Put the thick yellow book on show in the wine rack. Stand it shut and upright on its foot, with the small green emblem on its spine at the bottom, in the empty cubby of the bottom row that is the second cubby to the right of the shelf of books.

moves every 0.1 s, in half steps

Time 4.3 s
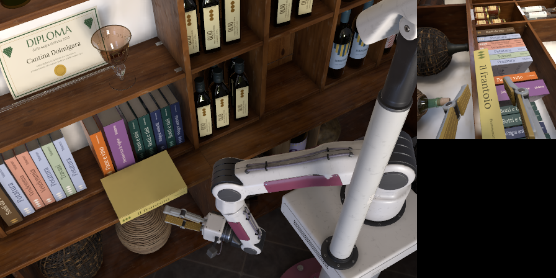C552 R455847443404489527507401486067

R484496524
R479496532
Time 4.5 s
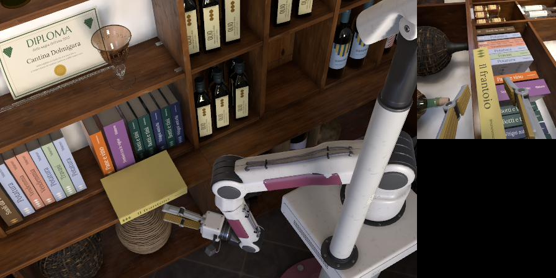C552 R454847445404490527507401487067

R471494538
R467494537
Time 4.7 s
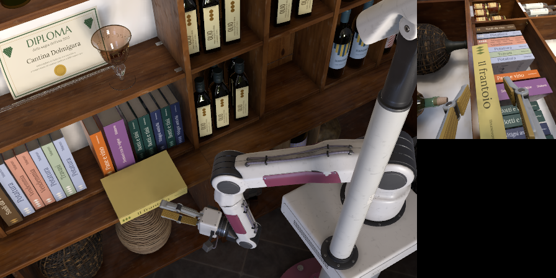C552 R452847448404489527507401486067

R468494528
R472494520
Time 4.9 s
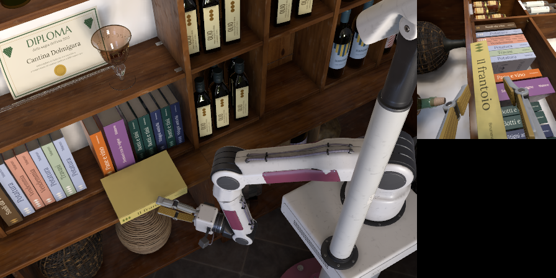C552 R449846450404489527507401487068

R480496510
R486498506
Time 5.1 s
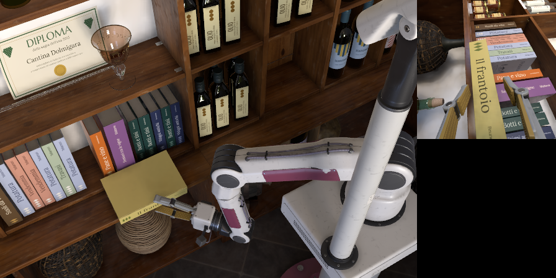C552 R447846451404489527507401486067

hold
hold
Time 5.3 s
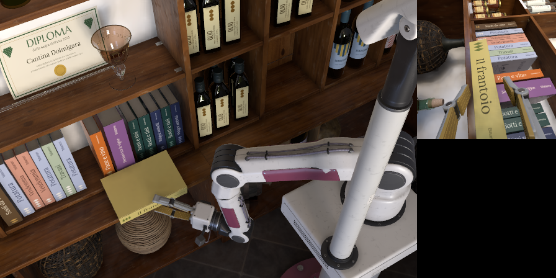C552 R446846452404490527507401487068

hold
R500500500500500500460
R500500500500500500460
R500500500500500500460
hold
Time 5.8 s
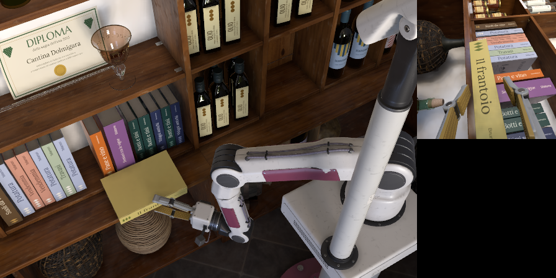C552 R446846452404490527507401487066

R500500500500500500460
R500498500500500502460
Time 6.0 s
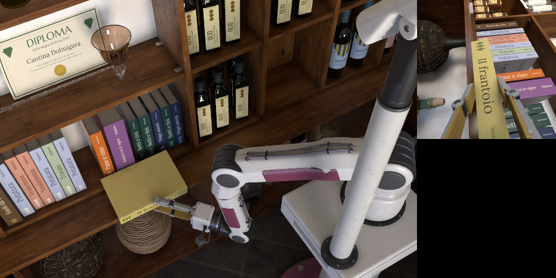C552 R446846452404490527506401487045

R498496500500500502490
R498496500500500502490
R498494500500500502490
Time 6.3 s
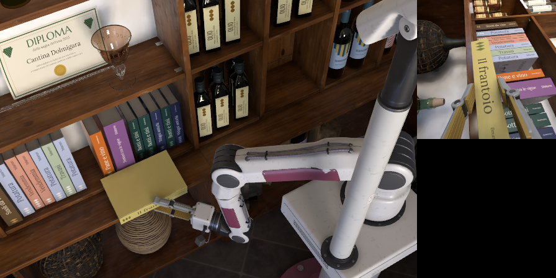C552 R446846452404490527507401486045

hold
hold
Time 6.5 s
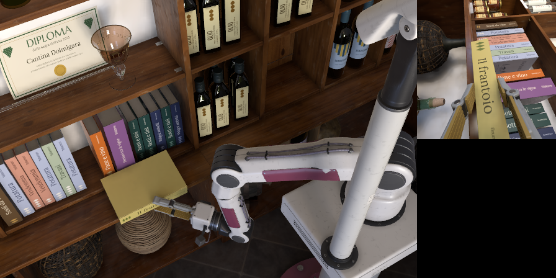C552 R446846452404490527506401487045

R498496500500500502500
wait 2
R500498496
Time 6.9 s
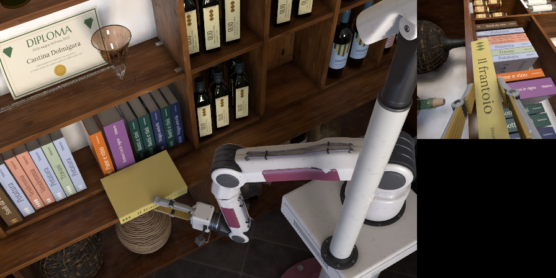C552 R446846452404490528506401487045

R504498492
R508498484498500500500
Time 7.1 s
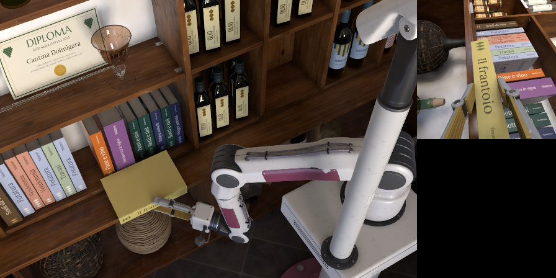C552 R446846451404490528506401487045

R514498478494498498500
R516496472490498496500
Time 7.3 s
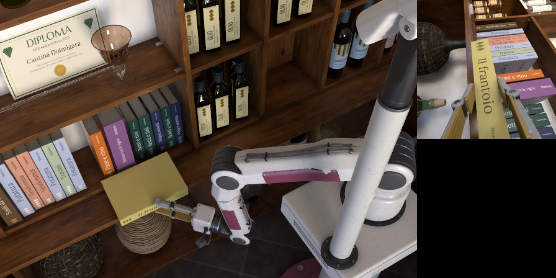C552 R448846449404491528506401488045

R517496468488500494500
R519492462492500494500
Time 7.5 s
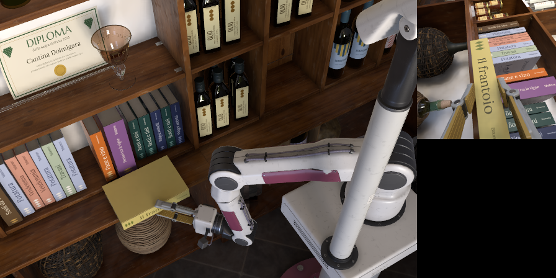C552 R449846447404496528503400495045

R521492460494500494500
R521494462494498496500
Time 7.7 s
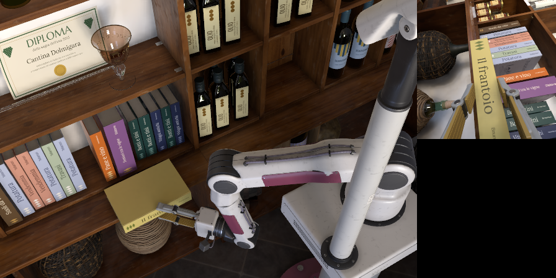C552 R450846445404498529502400498045

R519496466496498498500
R514498474
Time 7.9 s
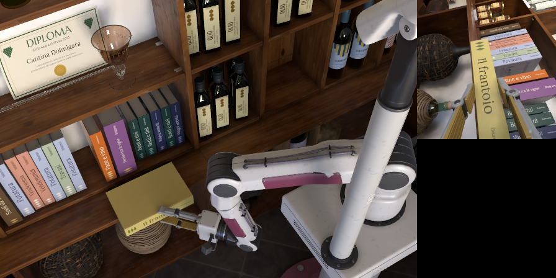C552 R453845441404499528500400499045

R510498480
R506496488
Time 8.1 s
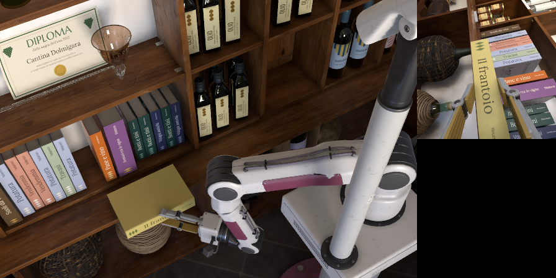C552 R453845439404500528500400499045

hold
hold
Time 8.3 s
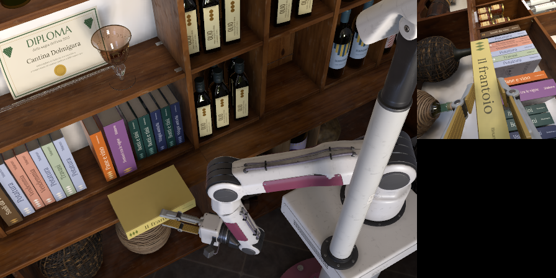C552 R454845438404500528500400500045

hold
R500500500500500500511
hold
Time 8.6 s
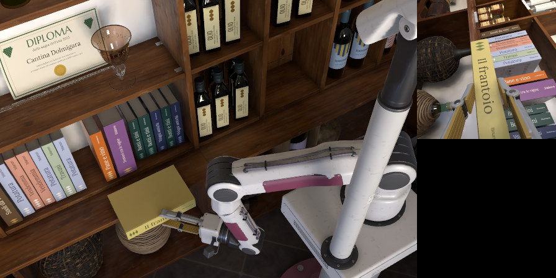C552 R454845438404500528500400500045

hold
hold
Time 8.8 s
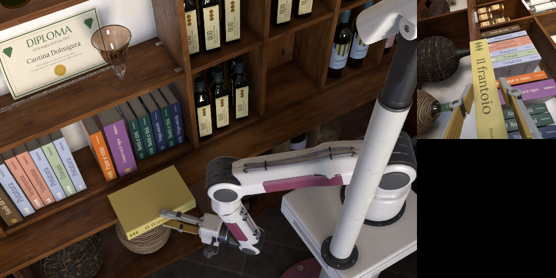C552 R454845438404500528500400500057

hold
hold
hold
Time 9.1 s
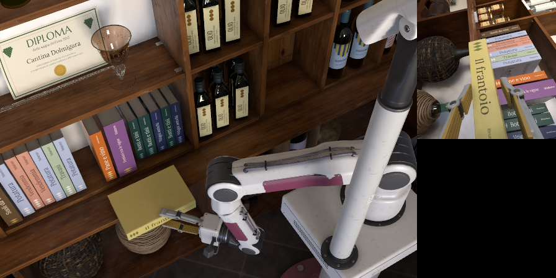C552 R454845438404500528500400500056

hold
R500500504
R500500510500502500500
